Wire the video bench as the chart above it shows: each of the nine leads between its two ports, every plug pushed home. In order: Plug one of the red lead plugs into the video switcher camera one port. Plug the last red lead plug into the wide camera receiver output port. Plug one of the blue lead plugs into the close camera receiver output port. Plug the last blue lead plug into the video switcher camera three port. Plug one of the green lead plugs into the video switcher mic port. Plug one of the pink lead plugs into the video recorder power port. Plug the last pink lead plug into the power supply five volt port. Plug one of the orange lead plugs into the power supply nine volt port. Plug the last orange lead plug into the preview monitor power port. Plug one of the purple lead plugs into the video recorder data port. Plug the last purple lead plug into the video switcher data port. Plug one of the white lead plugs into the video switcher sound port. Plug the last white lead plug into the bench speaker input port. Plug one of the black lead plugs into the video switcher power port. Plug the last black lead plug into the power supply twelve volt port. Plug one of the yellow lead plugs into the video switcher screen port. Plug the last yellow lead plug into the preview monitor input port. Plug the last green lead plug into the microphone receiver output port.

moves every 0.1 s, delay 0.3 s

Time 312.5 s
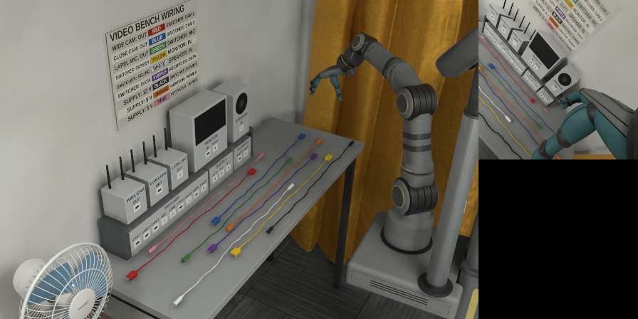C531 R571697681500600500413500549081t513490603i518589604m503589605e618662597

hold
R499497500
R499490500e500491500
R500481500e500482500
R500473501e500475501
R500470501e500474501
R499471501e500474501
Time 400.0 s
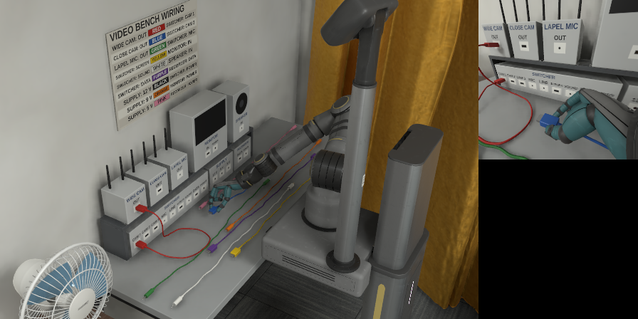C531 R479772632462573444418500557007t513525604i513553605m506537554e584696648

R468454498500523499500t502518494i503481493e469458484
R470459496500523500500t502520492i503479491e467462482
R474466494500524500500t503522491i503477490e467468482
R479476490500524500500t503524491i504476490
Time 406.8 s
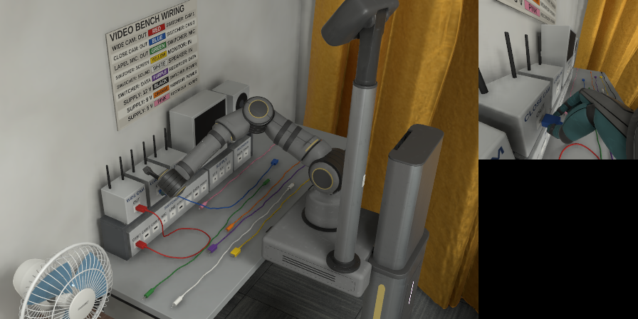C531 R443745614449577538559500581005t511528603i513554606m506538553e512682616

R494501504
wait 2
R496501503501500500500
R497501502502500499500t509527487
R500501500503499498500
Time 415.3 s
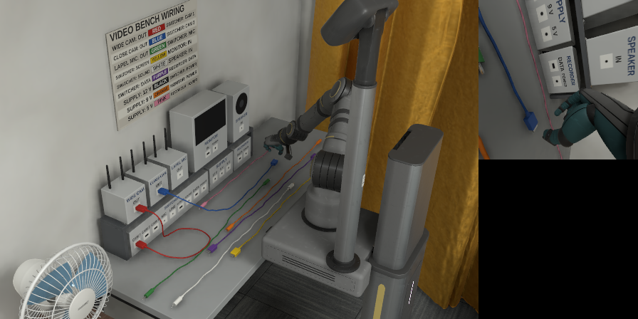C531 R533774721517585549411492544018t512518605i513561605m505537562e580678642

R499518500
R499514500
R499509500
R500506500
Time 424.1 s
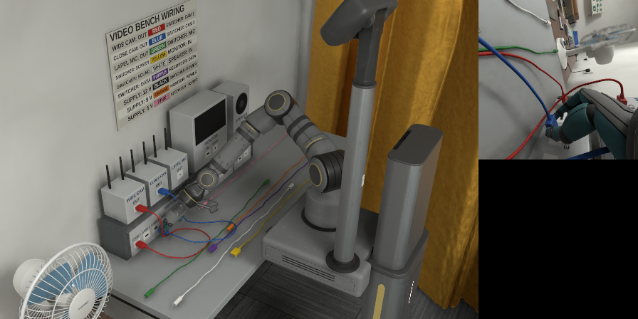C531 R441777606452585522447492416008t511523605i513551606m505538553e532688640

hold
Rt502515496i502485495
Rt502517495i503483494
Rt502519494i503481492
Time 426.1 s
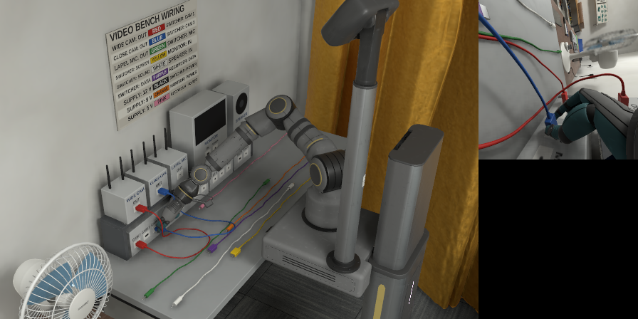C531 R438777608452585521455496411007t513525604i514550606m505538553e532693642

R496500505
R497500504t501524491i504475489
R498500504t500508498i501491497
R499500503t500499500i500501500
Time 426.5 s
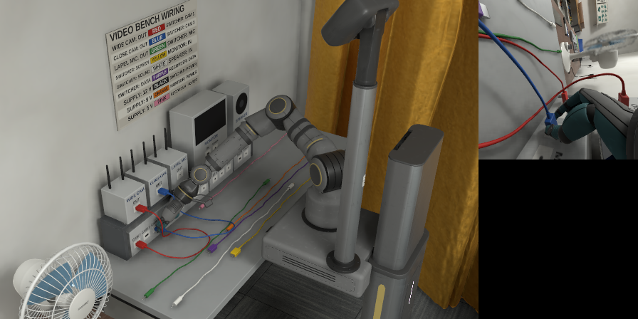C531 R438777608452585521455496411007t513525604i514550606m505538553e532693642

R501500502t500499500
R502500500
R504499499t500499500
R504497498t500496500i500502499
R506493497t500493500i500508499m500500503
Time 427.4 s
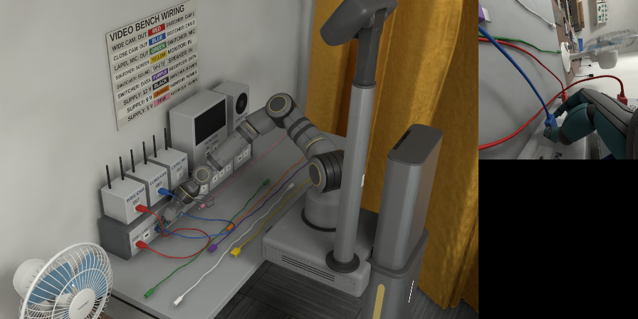C531 R439776608451585521454496411015t513520605i513556606m505538554e533691642

R524471485496506497500
R528470483494508495500
R531467482493510494500m500500501
R533465486492511493500
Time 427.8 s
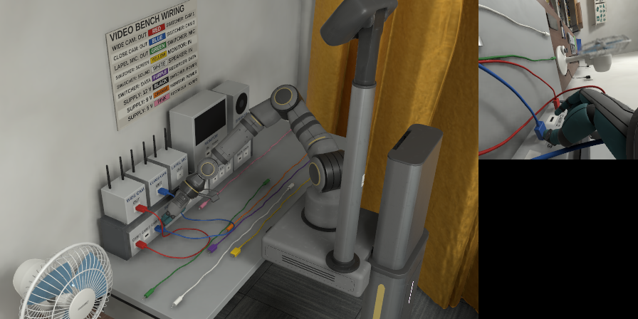C531 R444768605452585521453496412019t512518605i513561605m505537560e537682640

R533463492492511492500
R532464502493511492500
R532468511495511492500
R531474517497510494500
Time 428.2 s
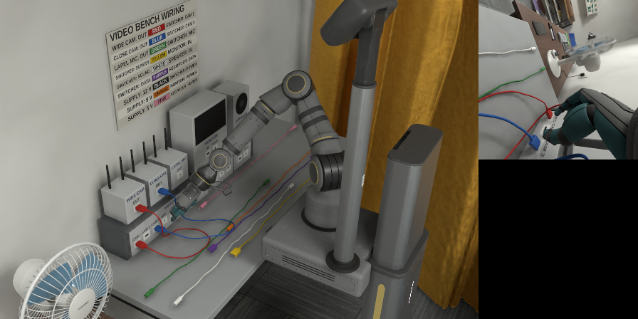C531 R455757599460589520443492418017t513519605i513561605m505536562e545668634

R530479518498509496500
R527484513499507498500
R524487506499505499500
R518491500
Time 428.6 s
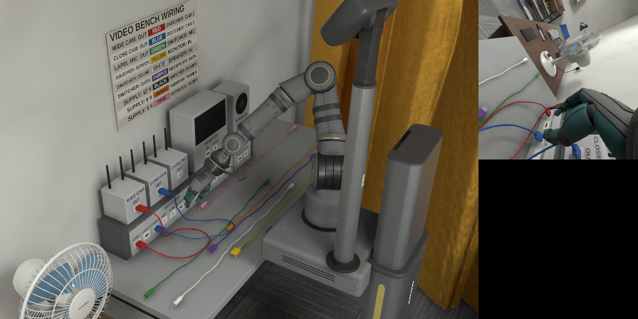C531 R467746601470594518432493427017t513519605i513561605m505536562e560659628

R513493497
hold
hold
hold
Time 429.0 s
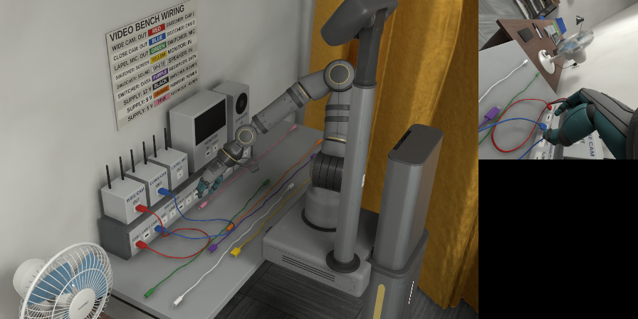C531 R476741603473594519427493432017t513519605i513561605m505536562e572657625

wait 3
Rt500497501i500504501
Rt500488501i500513501
Rt500479500i500521500
Rt500476498i500523498
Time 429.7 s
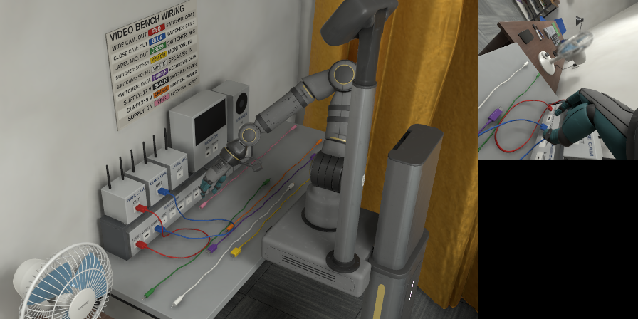C531 R477740603473594519427493432017t513519605i513561605m505536562e574656624

Rt500482497
Rt500490498
hold
hold
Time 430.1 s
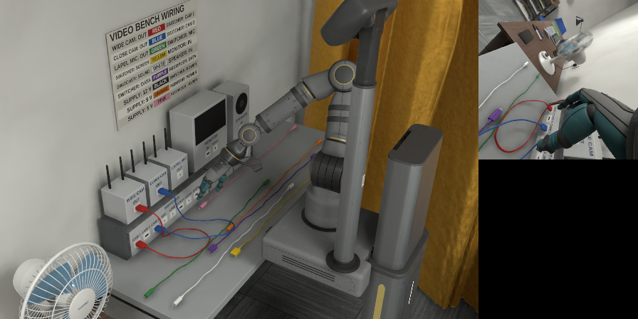C531 R477740603473594519427493432047t513499605i512582606m505537562e574656624

hold
hold
R500501506500502499500t500503501i500498501
R501502514500504499500i500493502
R501505527499509498500t500508502i500487503m500500498
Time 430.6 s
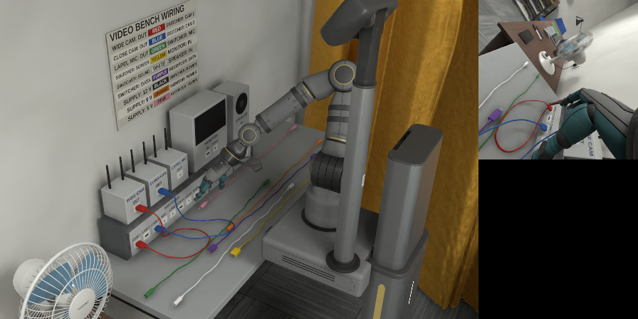C531 R477740603473594519427493432061t513489603i513589604m505537562e574656624

R502507539498513498500t500503501i500494500m500500501
R503510551498517497500t500505499i500493491m500500501
R504512559498520497500t500507494i500493486
R508513562499522498500t500510489i500492487
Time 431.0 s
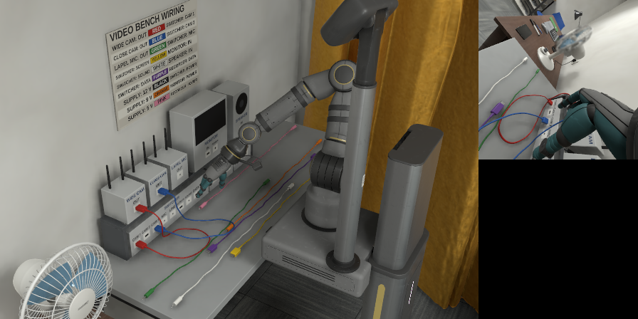C531 R478741609476595520422494437051t513495605i513579606m505537561e574656624

R512515561501523498500t500511487i501491493
R519516559503523499500t500511491i501490498
R524518557505522500500t500510495i501489500
R529519555506522500500t501510498i501495500
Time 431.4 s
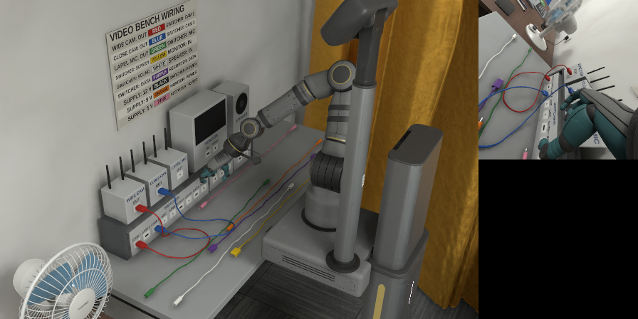C531 R480745629484596522410495458035t513505598i513569592m505537563e575657625

R531519554507522501500t501508499i500499499
R531519554507522501500t500501499i500498498m500500499
R532519553507523501500t500496500i500498500m500500499e490499502
R534520552507523500500t500501500m501500500e488501505
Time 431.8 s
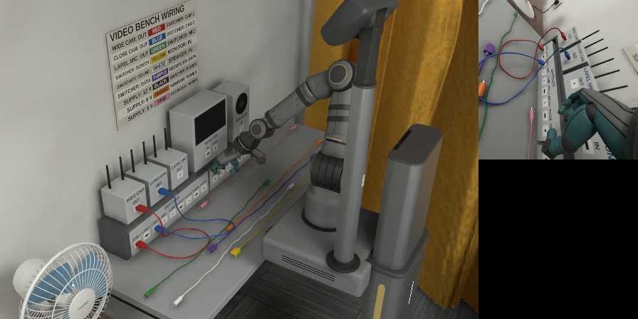C531 R489752649491595530401496483017t514517591i514558592m505537563e574656623

R536521549508523500500m500500501e489504507
R539522545508522499500t501504500e491506510
R542523542508522499500t500501500i500498500
R544524538508521499500t500504499i501494498m500500498
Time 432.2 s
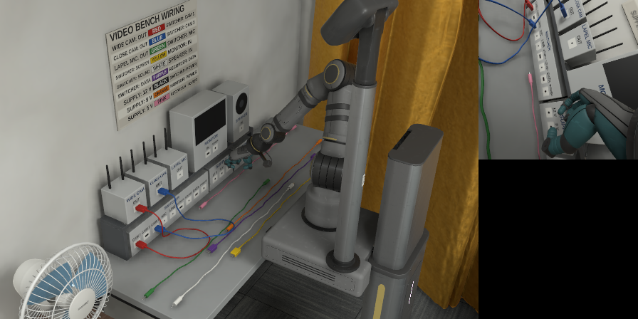C531 R501759668500592539401495510016t514518590i514557591m506536562e572656624

R542525534508520499500t500501500i500499500m500500499
R535524527506517499500t501501500i500502500m500500501
R527521520505513499500m500500501
R516517512503508499500
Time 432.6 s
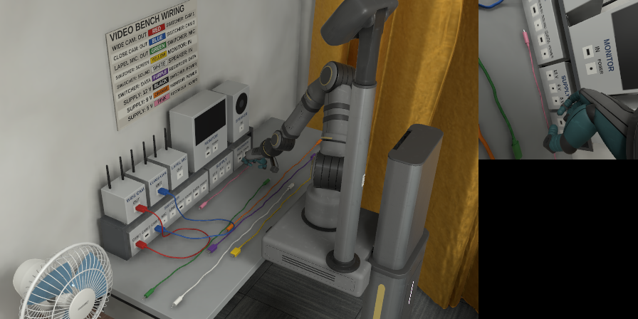C531 R516767682511588546407494535010t514522590i515553591m505536562e570659628

R508512507502504499500
hold
hold
R500500500
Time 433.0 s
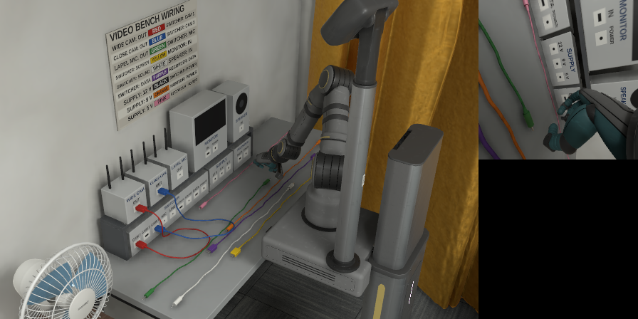C531 R525774689519586548413492548011t515522590i515556591m505536562e570665634

R500500500
hold
R500501500
R500504499500501500500
R499508499500502500500
R498515498500503500500
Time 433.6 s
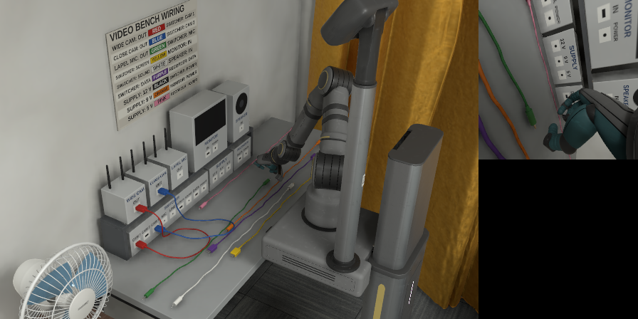C531 R525775690519585548413492549011t515522590i515556591m505536562e570666636

R497520497500504500500e497517514
R497522496500504500500
R499521497
R499518498500502500500
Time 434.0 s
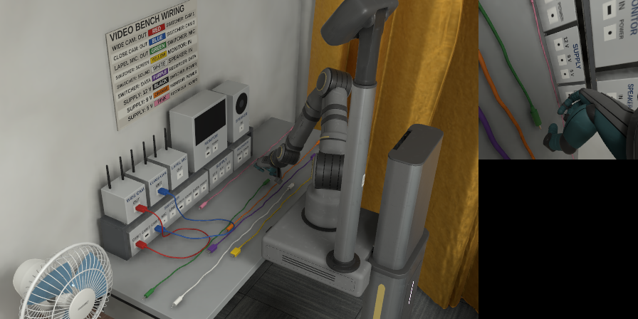C531 R525779689520585548414492551011t515522590i515556591m505536562e569668637

R500514499
R499509500
R500506500
hold
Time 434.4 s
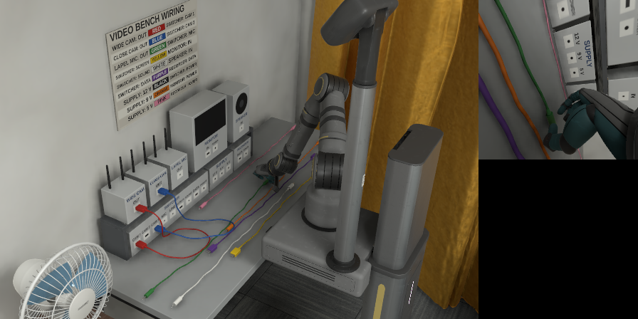C531 R525786688522586547416492554011t515522590i515556591m505536562e568674642

hold
hold
Rt500505500i500496500
hold
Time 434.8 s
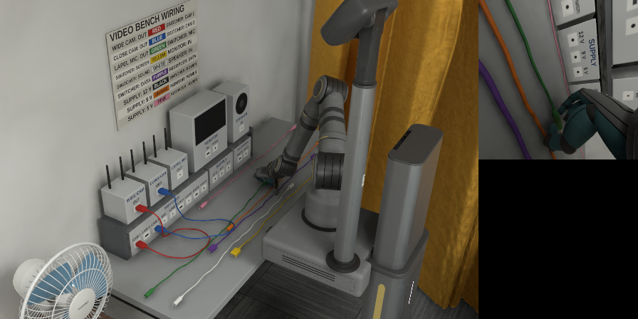C531 R525788688522585547416492554011t515522590i515556591m505536562e568677644

Ri500496500
Ri501496500
Ri501496500
Rt500501500i501496500
Rt500502500i499500500
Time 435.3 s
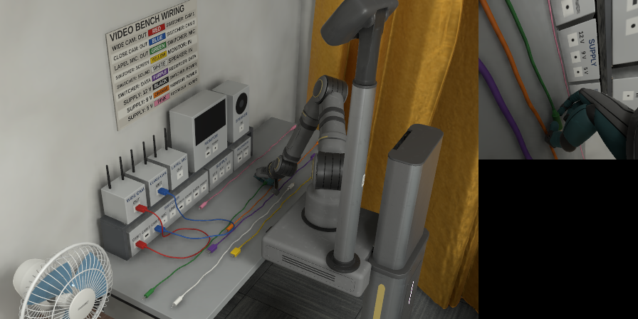C531 R525788688522585547416492554005t515527590i515552591m505536562e568677644

Rt500500499i500498499
Rt500504498i500495498m500500498
Rt501507496i502491496m500500497
hold
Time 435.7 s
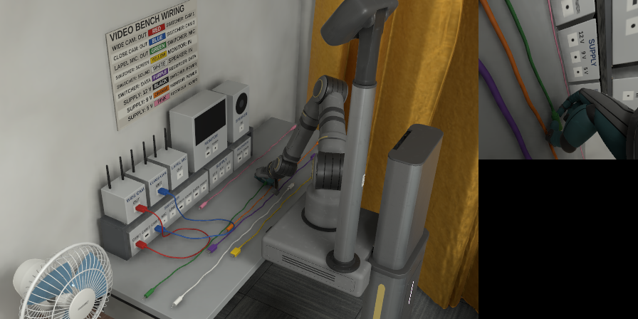C531 R525788688522585547416492554003t515528590i515550592m505536562e568677644

Rt501509496i502491495m500500497
hold
Rm500500497
hold
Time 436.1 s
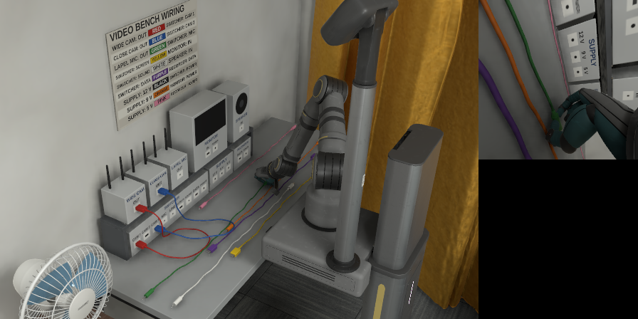C531 R525788688522585547416492554002t515528590i516549591m505536560e568677644

hold
Rm500500498
Rt502510495i501490494m500500498
R499498501t502511495i501489494m500500498
R499496501i500488493m500501498
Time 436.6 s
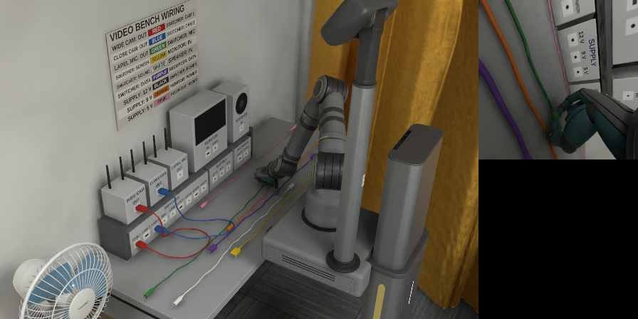C531 R525788688522585547416492554002t515528590i517549591m505536556e568677644

R499491500t501511495
R500485499t502511495
R498479498500499500500
R495474497500497500500
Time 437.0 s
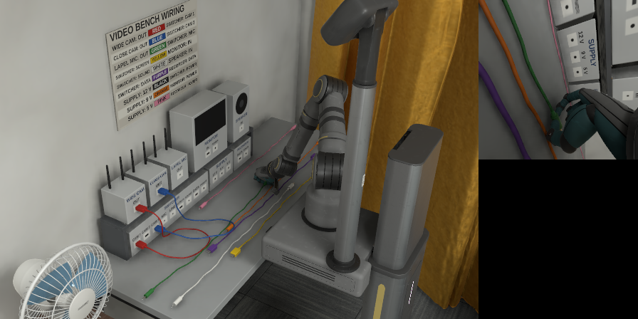C531 R525787688522586547416492554001t515529590i519548592m505537554e568676643

R489471492500493500500
R484470487500489500500e503476479
R476471481500484500500e503478479
R471472477500481500500e503480479
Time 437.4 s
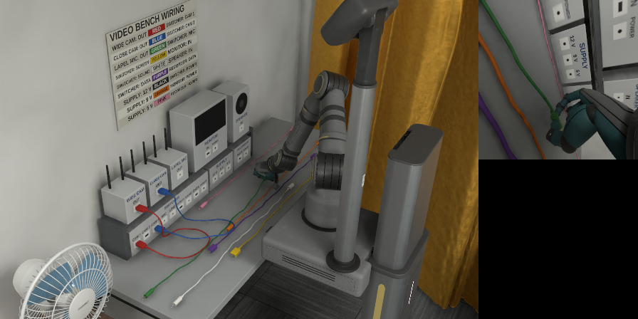C531 R524781687522585547415492553002t515529590i519548592m505537553e567670639

R467473475500479500500e502482480
R466474473499478500500e503485482
R464477471499477500500e503489486
R462481469499477500500e503493491
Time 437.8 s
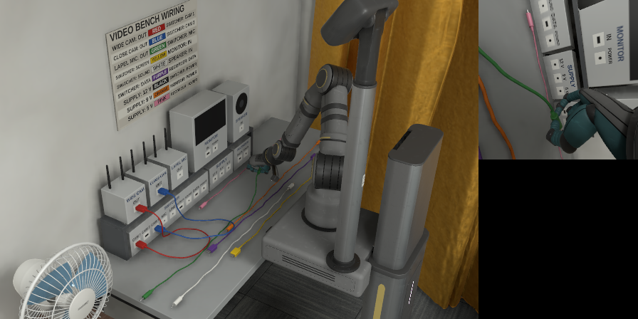C531 R516771682513585550408492538002t515529590i519548592m505537553e568662632

R458487467500477500500
R456492465500477500500t503512495i499488492
R453497462499477500500
R452499461499477500500
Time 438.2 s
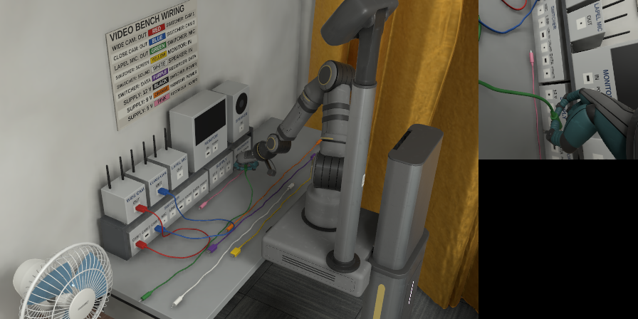C531 R503762672500586552401492512001t515529590i519548592m505537553e568657626

R451500460499478500500
R451500460499478501500
R451500460499478501500
R452500460499477500500
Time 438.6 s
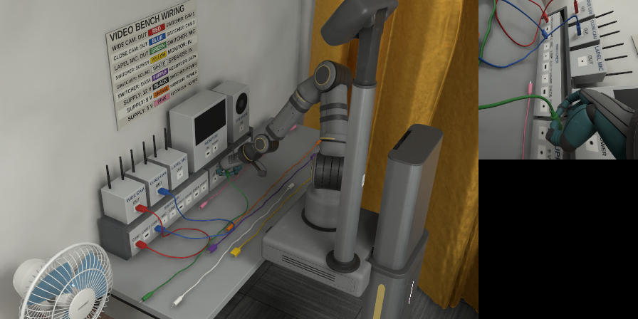C531 R487760659486586549402493484002t516528591i517548592m505537553e565659628

R453500460499477500500
R455501459499477500500
R463506458500478501500
R472512456500477501500
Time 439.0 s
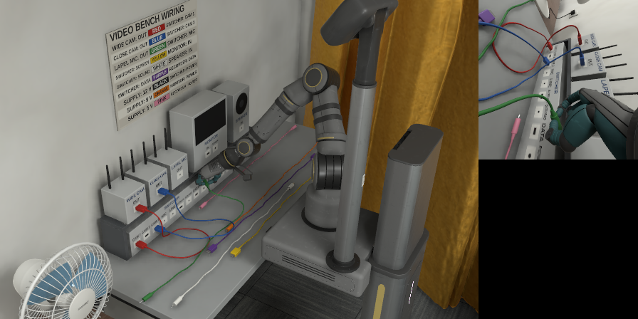C531 R469760644473586543409493458002t516528591i517548592m505537553e558663633

R486520454500478501500
R496527454500478501500
R500530459500481501500
R498530468501484501500t500513493
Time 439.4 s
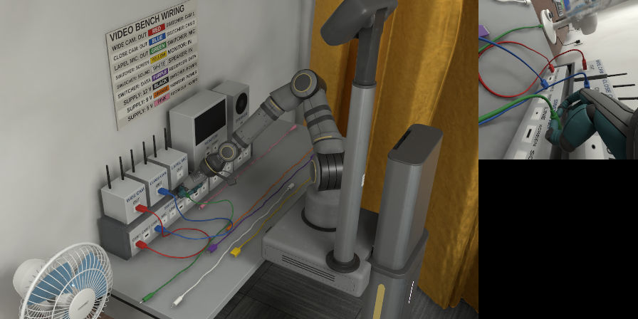C531 R455762629462586534424492435002t516528591i517548592m505537553e550671638

R493527482501489501500
R489523494500494500500
R487517503
R488512506
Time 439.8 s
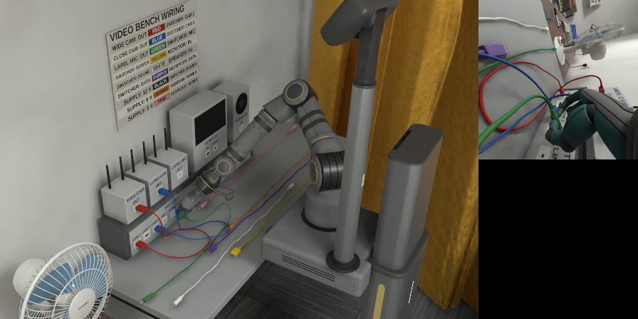C531 R453772614454586524442492419002t516528591i517548592m505537553e545682644

R491506506
R494503504
hold
hold
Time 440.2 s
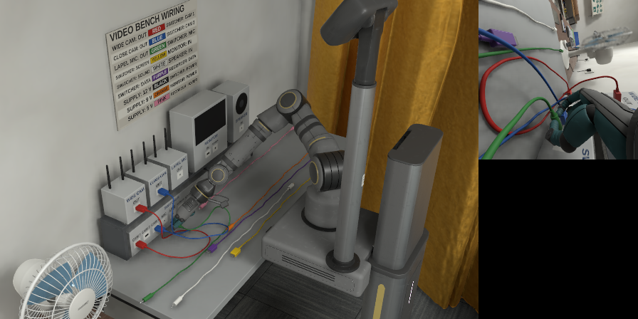C531 R449779613453586522447492416002t516528591i517548592m505537553e541691646

R500499501
hold
hold
hold
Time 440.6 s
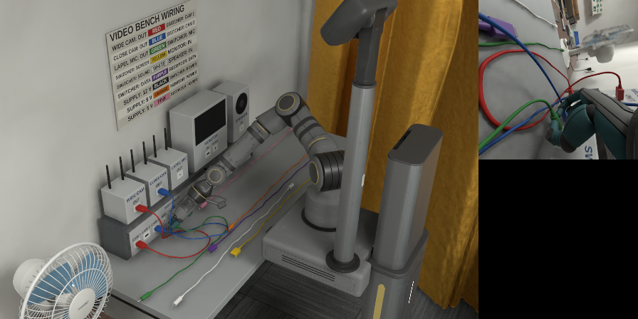C531 R448780614453586522447492416002t516528591i517548592m505537553e541692646

R499500502499500498500
R498500503497501496500
R496499504497501495500
R496499505498502496500
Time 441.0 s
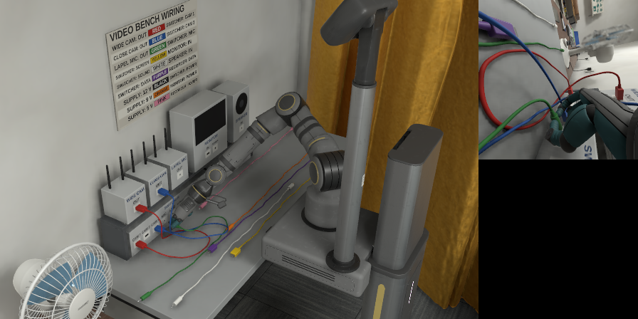C531 R448780614453586522447492416002t516528591i517548592m505537553e541692646

R495500504499501498500
R496500504
R496500502
R496499502
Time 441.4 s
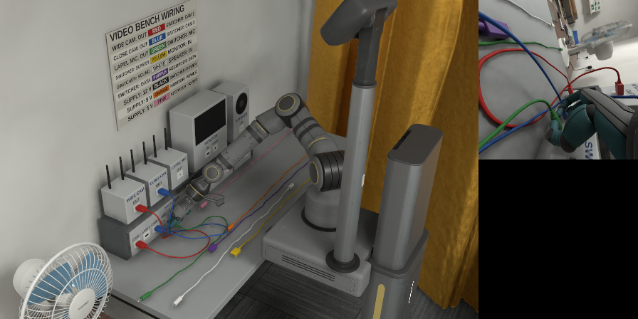C531 R447780615458588520445492417002t516528591i517548592m505537553e540693646

hold
R498499502
hold
hold
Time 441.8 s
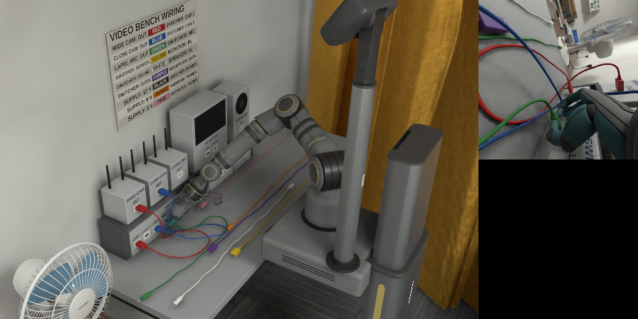C531 R446780616458589519445492417002t516528591i517548592m505537553e540695646

hold
R500500501
R501500500
R502500499
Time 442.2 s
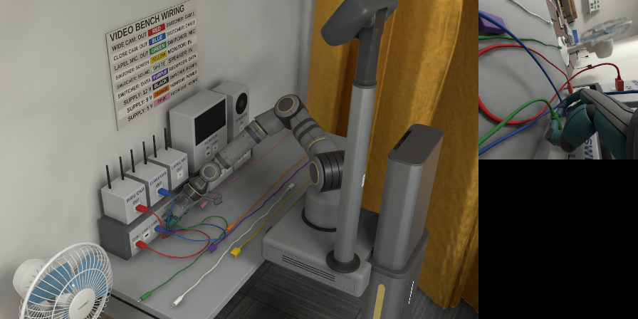C531 R445780616458589519445492417002t516528591i517548592m505537553e540695646

R504500498
R505500497
R506500497
R505500497
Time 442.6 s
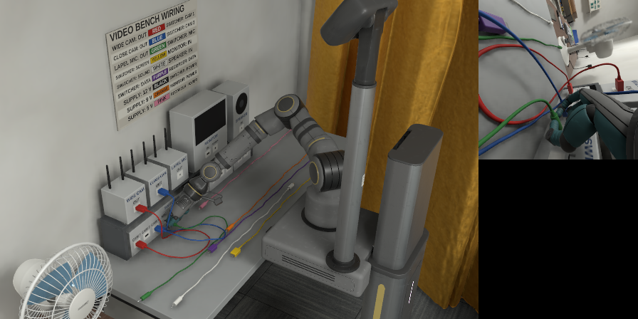C531 R446780616458589520445492417002t516528591i517548592m505537553e540694646

R504499498
hold
hold
hold
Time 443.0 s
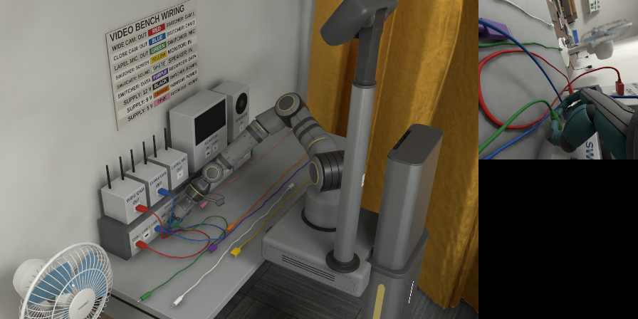C531 R447780615458589520445492417002t516528591i517548592m505537553e540693646

R499501500
R498502500
R496502501
R495501502
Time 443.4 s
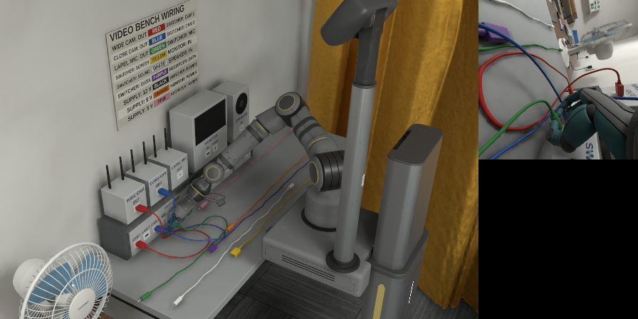C531 R448780615458589520445492417002t516528591i517548592m505537553e541692646

R494500503
R495500503
R495500503
R496500503
